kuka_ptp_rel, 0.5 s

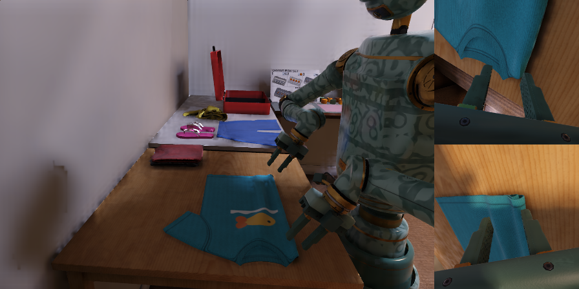R joints 53 40 -92 140 54 -122 46, 339 -129 62, 51 1 -86, -86 0 -51, 37. L joints 28 70 -69 144 33 -87 17, 339 263 53, 53 0 -85, -85 0 -53, 38. Torso joints 299. Base. Camera 511 789 485, 5 -93 -35, -100 -6 2

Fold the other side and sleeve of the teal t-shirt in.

R: PTP_REL {A1 2.11, A2 0.40, A3 2.08, A4 -1.08, A5 3.57, A6 2.42, A7 -2.41}
R: GRIP(41.4)
L: PTP_REL {A1 2.97, A2 -0.38, A3 1.57, A4 -0.70, A5 6.51, A6 -0.70, A7 -2.08}
L: GRIP(41.9)
